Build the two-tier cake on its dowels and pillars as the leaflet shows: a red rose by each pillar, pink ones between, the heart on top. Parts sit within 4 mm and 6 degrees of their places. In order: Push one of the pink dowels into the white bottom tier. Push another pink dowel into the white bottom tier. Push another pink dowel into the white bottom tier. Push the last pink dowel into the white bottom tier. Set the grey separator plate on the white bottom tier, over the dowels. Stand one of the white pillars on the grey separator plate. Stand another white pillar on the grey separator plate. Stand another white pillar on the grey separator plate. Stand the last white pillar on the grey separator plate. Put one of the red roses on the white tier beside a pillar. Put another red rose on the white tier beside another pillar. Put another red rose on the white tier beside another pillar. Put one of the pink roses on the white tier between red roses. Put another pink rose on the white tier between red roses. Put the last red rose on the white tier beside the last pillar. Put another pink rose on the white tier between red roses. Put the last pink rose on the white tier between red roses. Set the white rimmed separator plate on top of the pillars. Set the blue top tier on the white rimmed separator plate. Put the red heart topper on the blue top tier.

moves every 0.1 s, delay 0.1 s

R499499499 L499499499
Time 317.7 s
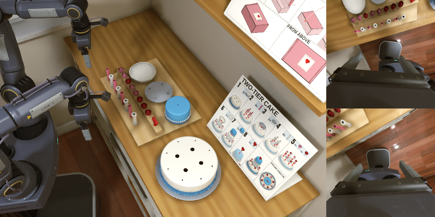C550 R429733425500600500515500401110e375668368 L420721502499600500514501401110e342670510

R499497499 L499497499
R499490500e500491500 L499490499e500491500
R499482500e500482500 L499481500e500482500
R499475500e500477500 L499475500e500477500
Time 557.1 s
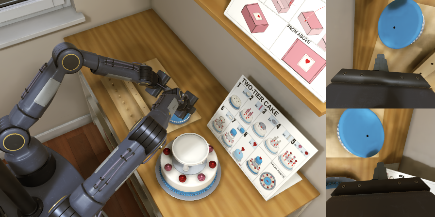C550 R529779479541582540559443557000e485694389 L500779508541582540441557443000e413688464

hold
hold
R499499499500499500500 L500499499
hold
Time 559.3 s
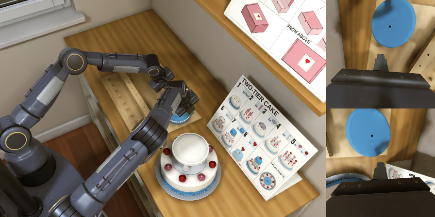C550 R526780476530593523574462556000e485699392 L501780508530593522426537444000e413699472

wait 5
R499494499 L500494499
R499489498 L500489498
R500484496 L500484496500499500500
R501485493500499500500 L500485492500498500500
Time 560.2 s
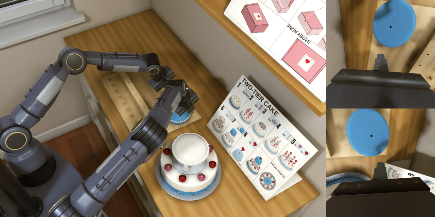C550 R526777475530593523574462556000e485697391 L501777508530593522426538444000e412697472

R503495488500497500500 L501494486500497500500
R505505483500496500500 L503505480500497500500
R507508478500497500500 L504508476500497500500
R509504475500498500500 L504505474
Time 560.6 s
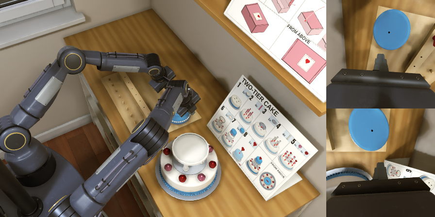C550 R527776471529593524572462558000e487695387 L502776503529593523428537442000e413695469

R507500479e509497484 L503499478
R504498486 L502498485
R501499494
hold
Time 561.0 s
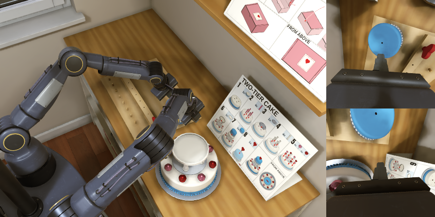C550 R531777463529593524571462560000e490692380 L504777494529593524429538441000e415693465

L499499499
hold
hold
L499499500
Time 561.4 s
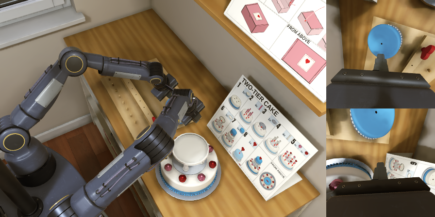C550 R531777463529593524571462560000e490692380 L504777494529593524429537441000e416693465

B501497505
L499499500500499500500 B505490519
B511480537
L501500499 B516471552
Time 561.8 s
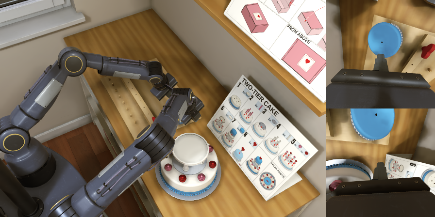C550 R529777467528593525569462562000e493692384 L502776498528593525432537437000e415693465

B518468558
B517470556
B512477542
B507486525
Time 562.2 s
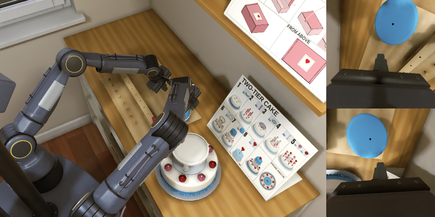C550 R527777485523593529558463572000e503692396 L495777510523593529442537427000e413693465

hold
hold
hold
hold
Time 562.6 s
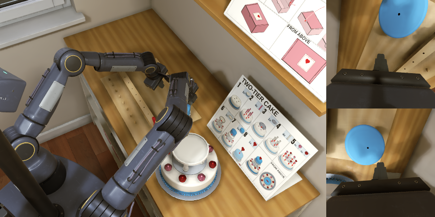C550 R525777487523593530556462574000e504692397 L493777512523593530444537426000e413693464

hold
hold
hold
R502497494 L502497494
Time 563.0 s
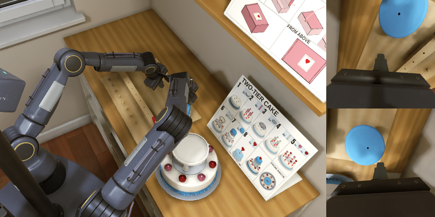C550 R525777487523593530556462574000e504692397 L493777512523593530444537426000e413693465

R505495488 L505495488500501500500
R508498481500501500500 L508499483
R508504479 L509505481500501500500
R505510485 L506510486500501500500
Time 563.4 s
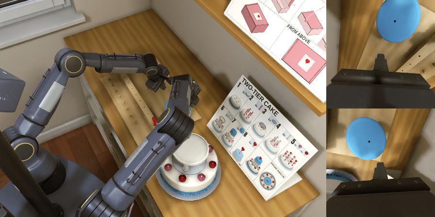C550 R528777481523593530557462573000e506689393 L496777506523593529443537427000e415692462

R502511494 L502510494
R499507498 L499506499
L499502499
hold
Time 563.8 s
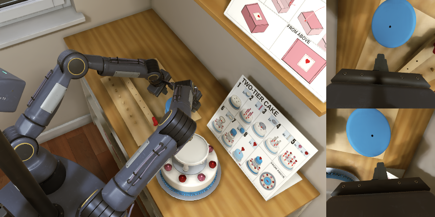C550 R529780480523593530557462573000e506690392 L497780505523593529443537427000e416693462

hold
hold
hold
R499499500
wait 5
L498499500
hold
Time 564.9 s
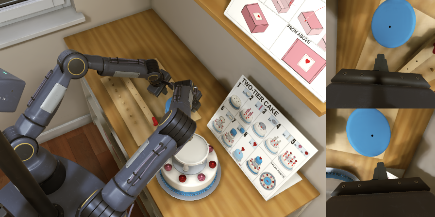C550 R529780480523593530557462573000e506690393 L497780505523593529443537427000e416693462

hold
hold
R499505500500501500500 L500505499
R498512500 L500512499
R498522501 L501522499
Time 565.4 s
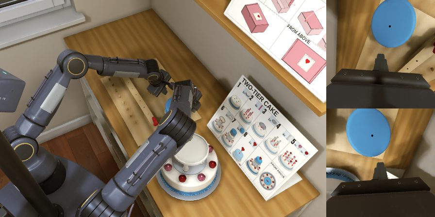C550 R529782480523593529558463573000e506691394 L497782505523593529443537427000e417694462

R497528501 L501529498
R497530501 L501530498
R497525501 L501525498
R494516502 L503516496
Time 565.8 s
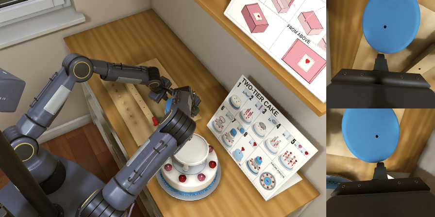C550 R528793480523593529558463573000e507697398 L498793504523593529443537427000e420700463

R492508504 L505508494
R490503506 L507502492
R491500506 L507500492
R490499507 L508500491
